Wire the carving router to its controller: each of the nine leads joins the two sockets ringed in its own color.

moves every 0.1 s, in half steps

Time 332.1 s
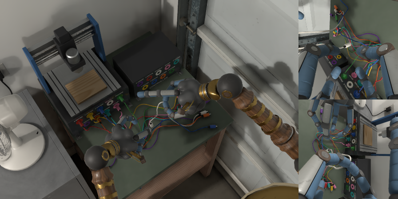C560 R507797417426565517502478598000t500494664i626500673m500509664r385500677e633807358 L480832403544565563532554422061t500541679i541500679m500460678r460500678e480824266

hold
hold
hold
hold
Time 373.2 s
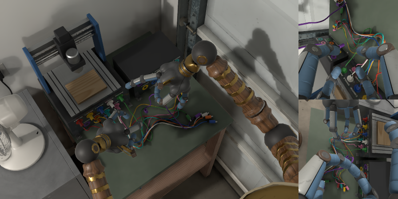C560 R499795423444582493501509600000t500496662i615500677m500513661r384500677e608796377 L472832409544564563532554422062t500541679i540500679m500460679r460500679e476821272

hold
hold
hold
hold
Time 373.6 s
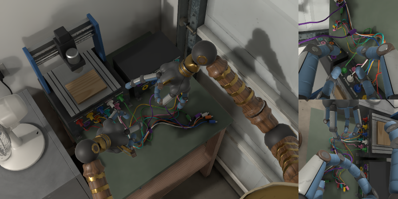C560 R499795423444582493501509600000t500496662i615500677m500513661r384500677e608796377 L472832409544564563532554422062t500541679i540500679m500460679r460500679e476821272

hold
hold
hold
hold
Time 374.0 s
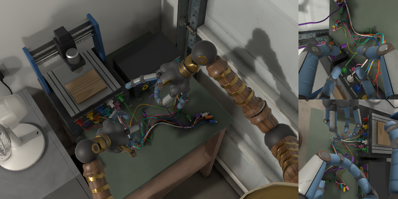C560 R499795423444582493501509600000t500496662i615500677m500513661r384500677e608796377 L472832409544564563532554422062t500541679i540500679m500460679r460500679e476821272

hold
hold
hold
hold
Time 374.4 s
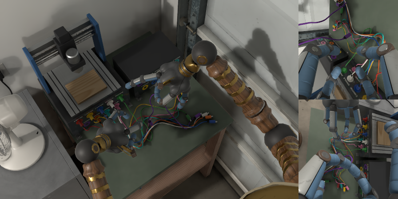C560 R499795423444582493501509600000t500496662i615500677m500513661r384500677e608796377 L472832409544564563532554422062t500541679i540500679m500460679r460500679e476821272

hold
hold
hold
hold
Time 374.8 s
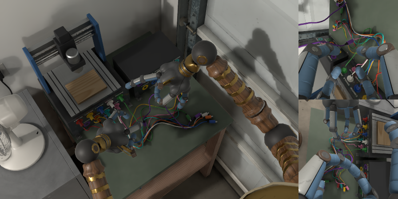C560 R499795423444582493501509600000t500496662i615500677m500513661r384500677e608796377 L472832409544564563532554422062t500541679i540500679m500460679r460500679e476821272

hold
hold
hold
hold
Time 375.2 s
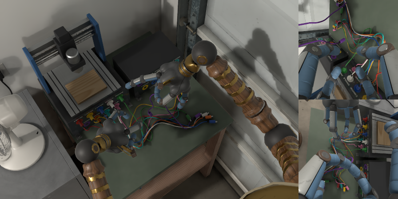C560 R499795423444582493501509600000t500496662i615500677m500513661r384500677e608796377 L472832409544564563532554422062t500541679i540500679m500460679r460500679e476821272

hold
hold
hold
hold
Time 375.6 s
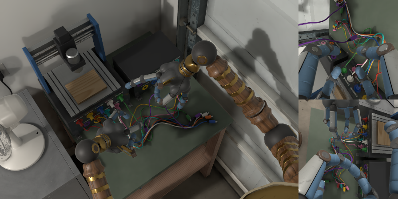C560 R499795423444582493501509600000t500496662i615500677m500513661r384500677e608796377 L472832409544564563532554422062t500541679i540500679m500460679r460500679e476821272

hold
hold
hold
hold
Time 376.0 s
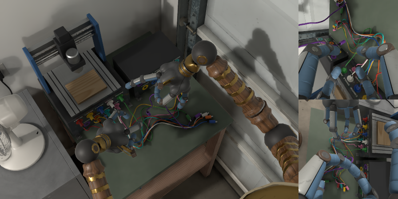C560 R499795423444582493501509600000t500496662i615500677m500513661r384500677e608796377 L472832409544564563532554422062t500541679i540500679m500460679r460500679e476821272

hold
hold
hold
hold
